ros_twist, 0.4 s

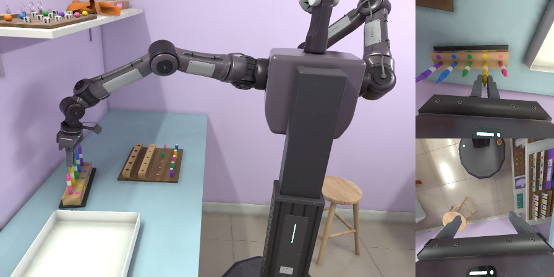R 375 -4 243, 0 0 -100, 0 100 0, 110. L -143 820 144, -3 15 -99, -98 -19 0, 11. Base. Camera -1087 207 730, 90 11 -42, 14 -99 5

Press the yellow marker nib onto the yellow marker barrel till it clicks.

right_twist: {linear: {x: 0.000, y: 0.000, z: 0.000}, angular: {x: 0.00, y: 0.00, z: 0.00}}
right_gripper: {position: 0.110}
left_twist: {linear: {x: -0.001, y: 0.001, z: -0.031}, angular: {x: 0.00, y: 0.00, z: 0.00}}
left_gripper: {position: 0.000}
cmd_vel: {linear: {x: 0.000, y: 0.000}, angular: {z: 0.000}}
